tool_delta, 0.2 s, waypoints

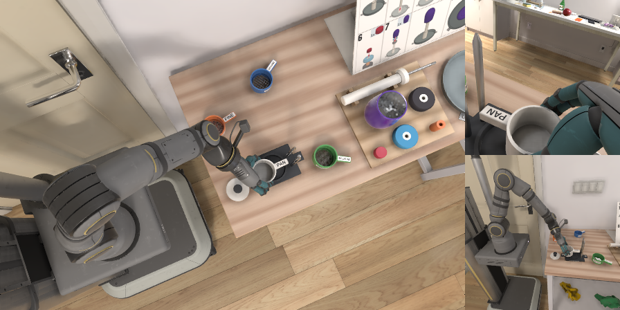R 79 967 118, 49 85 21, 40 0 -92, 55, tips 13 6 104, 18 74 105, 3 74 105. Base. Camera 1819, 0 99 16, 100 0 0

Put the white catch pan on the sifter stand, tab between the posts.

R501499502500502501485t501513499i500492500m500495499 B500500500
